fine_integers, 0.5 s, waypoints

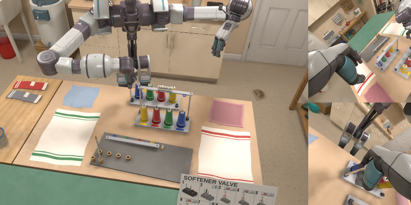R 367 -30 162, 12 7 -99, -95 30 -10, 0, tips 25 40 134, 28 65 135, 9 55 83. L 524 454 505, 0 0 -100, -77 64 0, 46, tips 21 -25 153, 34 -91 155, 9 -91 154. Base. Camera 1786 -71 1372, -71 9 -69, 12 99 1
36700,-3002,16202,-17738,24145,-206,0,2507,3957,13355,2778,6498,13530,859,5451,8287,52423,45356,50489,13358,-28411,2,4582,2105,-2490,15317,3370,-9107,15450,891,-9118,15447,0,0,0

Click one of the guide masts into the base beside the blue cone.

36754,-3001,15319,-17621,24232,-355,0,2581,4474,13123,2879,6094,13325,860,5565,8030,52433,45396,50428,13143,-28465,1,4642,2128,-2481,15314,3367,-9113,15448,886,-9125,15441,14,57,-3
